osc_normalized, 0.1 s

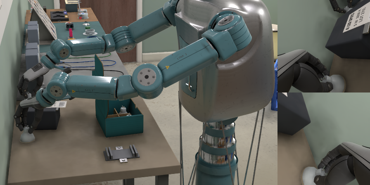R 728 -225 46, 26 -16 -95, 88 45 17, 14, tips 15 31 124, 21 61 125, 4 60 125. L 731 92 47, 24 2 -97, -73 67 -17, 15, tips 15 -33 124, 21 -63 125, 4 -63 125. Base. Camera 661 1539 724, -20 -91 -36, -98 21 0

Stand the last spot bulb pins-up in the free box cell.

[0.000, 0.000, 0.000, 0.000, 0.000, 0.000, 0.99, 0.001, 0.005, 0.006, 0.000, 0.000, 0.000, 0.000, 0.000, 0.000, 0.000, 0.000, 0.000, 0.000, 0.000, 0.000, 1.00, 0.000, 0.000, 0.000, 0.000, 0.000, 0.000, 0.000, 0.000, 0.000, 0.000, 0.000, 0.000]
